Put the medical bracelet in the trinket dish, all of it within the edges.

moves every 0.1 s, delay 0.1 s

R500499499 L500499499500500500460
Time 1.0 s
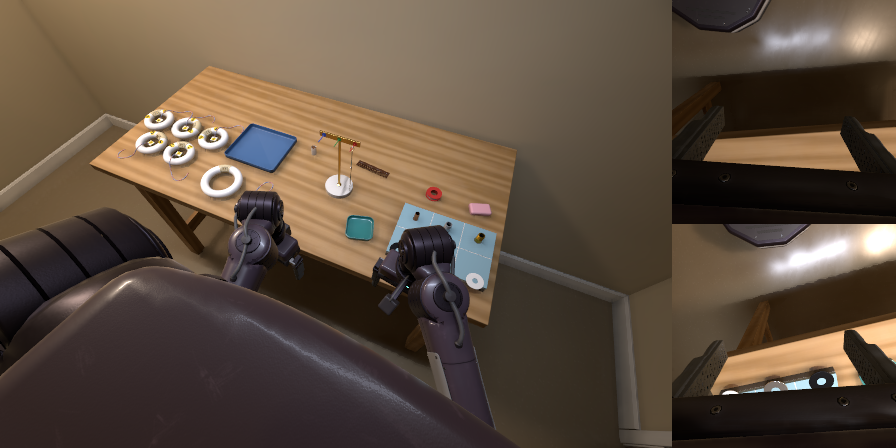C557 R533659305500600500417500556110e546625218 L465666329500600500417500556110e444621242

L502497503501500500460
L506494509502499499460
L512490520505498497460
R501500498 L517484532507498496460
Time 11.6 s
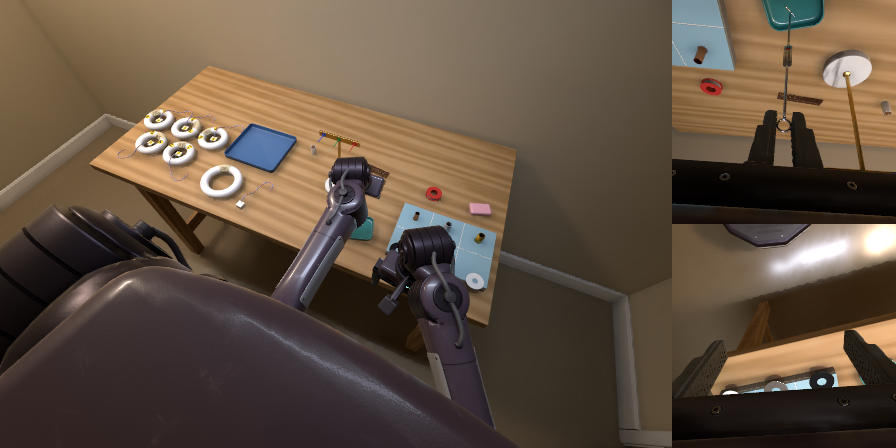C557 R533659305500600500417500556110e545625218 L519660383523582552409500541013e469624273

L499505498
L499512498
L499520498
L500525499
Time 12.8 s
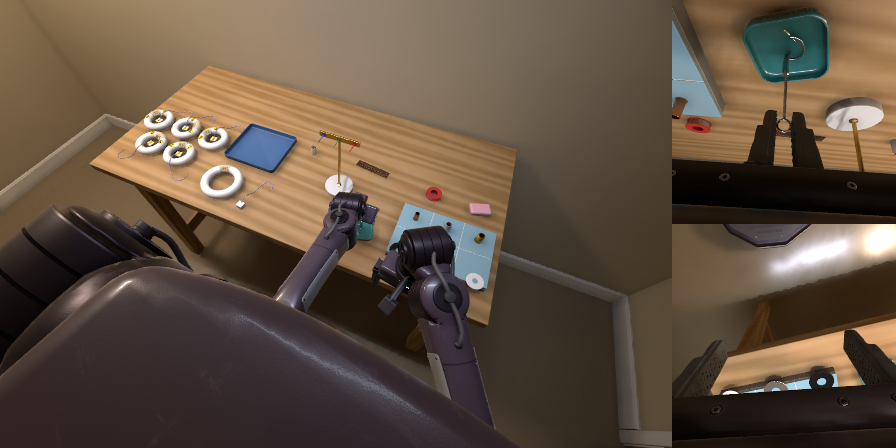C557 R533659305500600500417500556110e545625218 L519689383523582552409500541013e469624273

L500527499500501500500
L500526499
L500523499
L500520498
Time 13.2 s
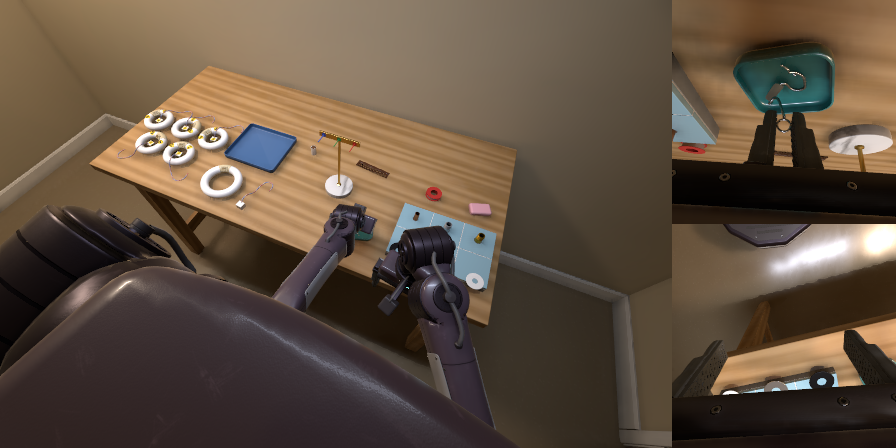C557 R533659305500600500417500556110e545625218 L519702383524582552409500541013e470623277

L500513498
L499508498
hold
hold
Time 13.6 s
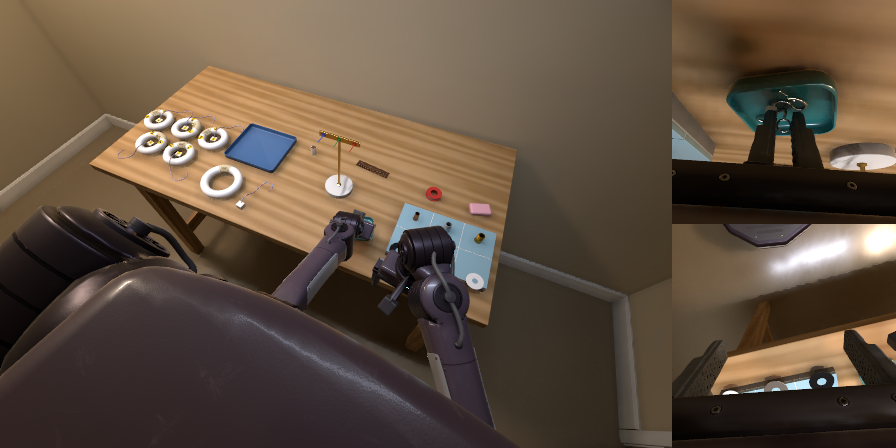C557 R533659305500600500417500556110e545625218 L519708383524582552409500541013e471623280

hold
hold
hold
hold
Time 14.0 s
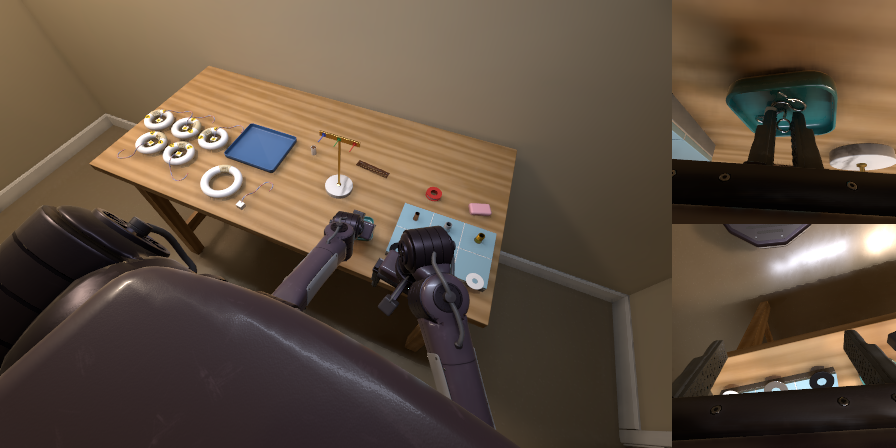C557 R533659305500600500417500556110e545625218 L519708383524582552409500541013e471623280

hold
hold
hold
hold
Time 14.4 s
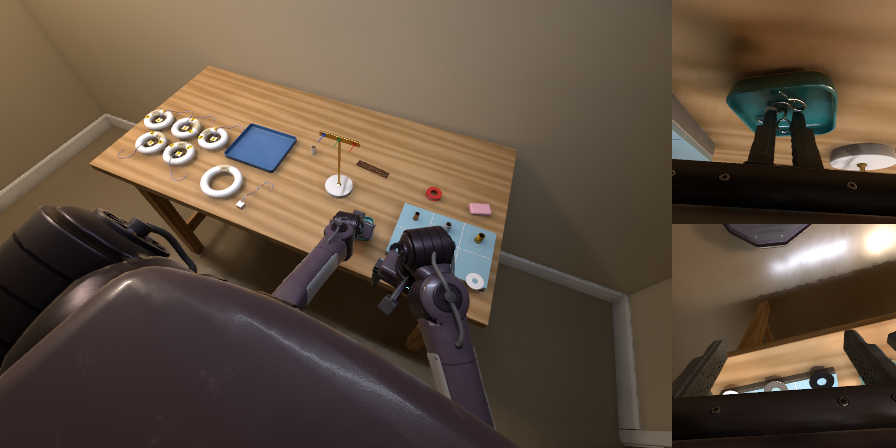C557 R533659305500600500417500556110e545625218 L519708383524582552409500541013e471623280

hold
hold
hold
hold
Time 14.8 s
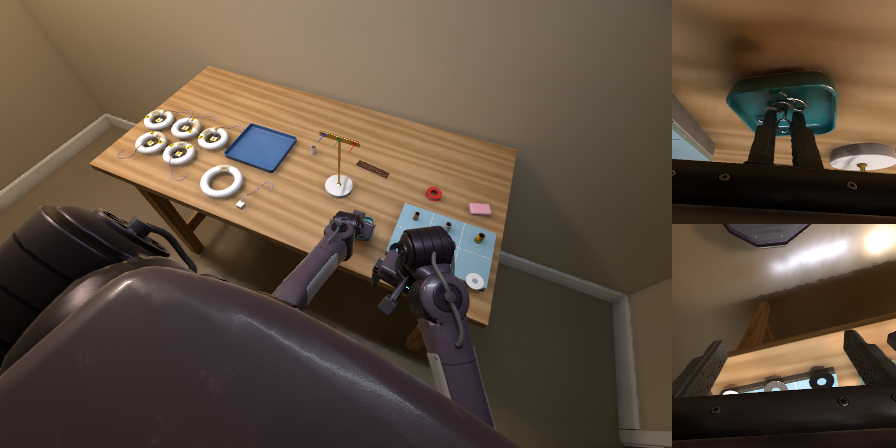C557 R533659305500600500417500556110e545625218 L519708383524582552409500541013e471623280

hold
hold
hold
hold
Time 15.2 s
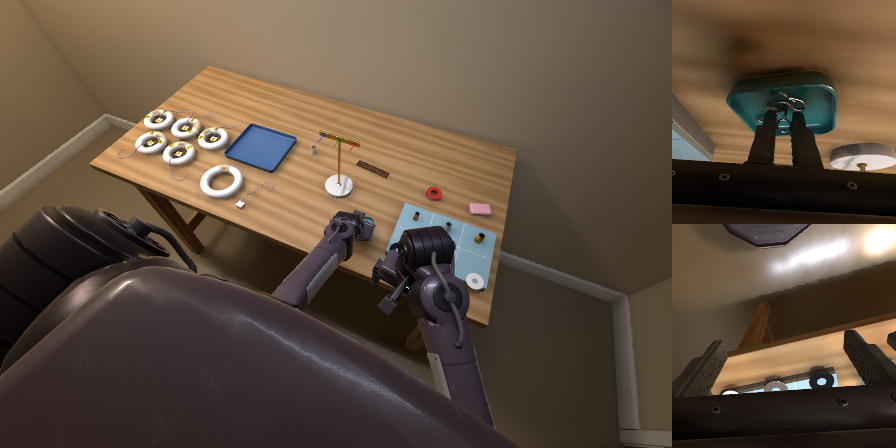C557 R533659305500600500417500556110e545625218 L519708383524582552409500541013e471623280

hold
hold
hold
hold
